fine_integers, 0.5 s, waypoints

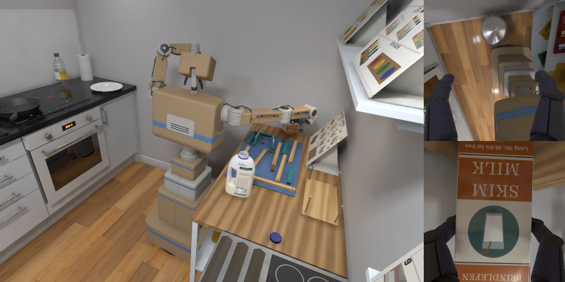R 562 -527 118, 68 57 -46, -64 76 0, 85, tips 0 -52 146, 0 50 147. L 359 197 281, 0 0 -100, 0 -100 0, 126, tips 0 75 146, 0 -74 147. Base. Camera -1181 -714 837, 79 37 -50, 46 -89 7
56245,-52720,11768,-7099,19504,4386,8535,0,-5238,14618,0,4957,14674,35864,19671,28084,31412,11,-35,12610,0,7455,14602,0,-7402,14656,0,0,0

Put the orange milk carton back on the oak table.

56208,-52657,10455,-7094,19509,4359,7068,0,-2333,14346,0,902,13890,35817,19707,28087,31402,13,-25,12610,0,7455,14602,0,-7402,14656,7,-1,4
